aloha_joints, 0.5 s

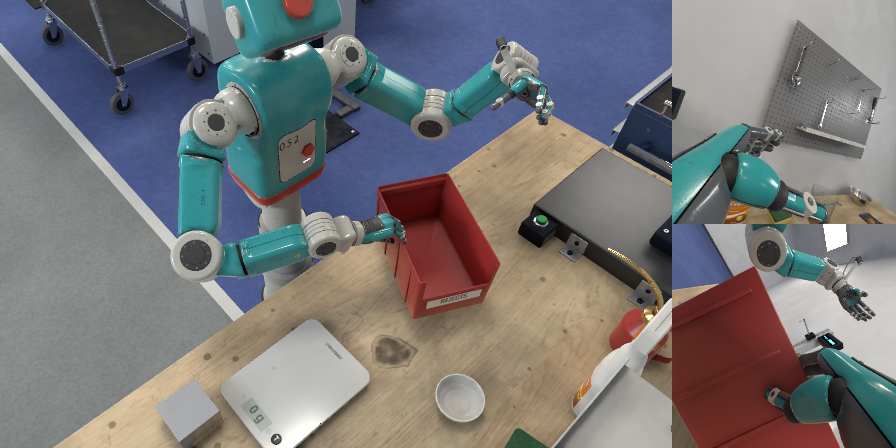R joints 48 42 -67 117 62 -25 -14, 318 34 140, 31 48 -82, 18 82 55, 3, tips 11 25 81, 14 43 81, 4 34 82, -8 35 80, -18 40 72. L joints 49 33 17 94 91 -72 37, 392 201 395, 16 -98 -11, -93 -12 -35, 63, tips 10 8 81, 14 -69 82, 3 -70 83, -8 -70 80, -19 -69 68. Torso joints 469. Camera 725 -478 934, -48 43 -76, 66 75 0
[0.848, 0.577, 0.295, 1.644, 1.595, -1.257, 0.654, 1.00, 0.010, 0.008, 0.081, 0.014, -0.069, 0.082, 0.003, -0.070, 0.083, -0.008, -0.070, 0.080, -0.019, -0.069, 0.068, 0.843, 0.735, -1.163, 2.042, 1.077, -0.436, -0.247, 0.05, 0.011, 0.025, 0.081, 0.014, 0.043, 0.081, 0.004, 0.034, 0.082, -0.008, 0.035, 0.080, -0.018, 0.040, 0.072, 0.469]

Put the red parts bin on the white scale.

[0.848, 0.578, 0.296, 1.644, 1.596, -1.258, 0.655, 1.00, 0.010, 0.008, 0.081, 0.014, -0.069, 0.082, 0.003, -0.070, 0.083, -0.008, -0.070, 0.080, -0.019, -0.069, 0.068, 0.829, 0.743, -1.158, 2.055, 1.066, -0.420, -0.248, 0.00, 0.013, 0.043, 0.073, 0.014, 0.040, 0.081, 0.003, 0.029, 0.079, -0.008, 0.034, 0.080, -0.018, 0.038, 0.071, 0.470]
